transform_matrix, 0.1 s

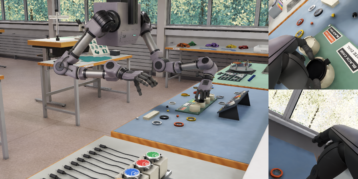R 363 -300 190, 61 13 -78, 79 -16 59, 96, tips 15 -12 123, 26 105 124, 5 106 125, -16 106 122, -40 102 103. L 527 110 41, 0 0 -100, 2 100 0, 28, tips 15 -18 109, 24 -76 110, 5 -45 63, -12 -43 56, -28 -40 51. Base. Camera 1038 -1641 563, -47 85 -24, 87 49 1
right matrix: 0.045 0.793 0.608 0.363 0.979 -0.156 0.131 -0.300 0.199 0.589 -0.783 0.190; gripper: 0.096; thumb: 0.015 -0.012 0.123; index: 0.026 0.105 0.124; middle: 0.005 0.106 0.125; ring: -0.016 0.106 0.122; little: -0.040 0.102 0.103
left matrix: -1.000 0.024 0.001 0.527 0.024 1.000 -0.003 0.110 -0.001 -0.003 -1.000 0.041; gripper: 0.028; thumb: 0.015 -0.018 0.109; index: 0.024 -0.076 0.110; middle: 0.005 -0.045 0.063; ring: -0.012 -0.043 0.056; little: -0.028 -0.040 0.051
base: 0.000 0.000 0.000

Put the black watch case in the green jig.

left matrix: -1.000 0.024 0.001 0.527 0.024 1.000 -0.002 0.110 -0.001 -0.002 -1.000 0.041; thumb: 0.015 -0.017 0.109; middle: 0.005 -0.045 0.064; ring: -0.012 -0.042 0.057; little: -0.027 -0.039 0.051
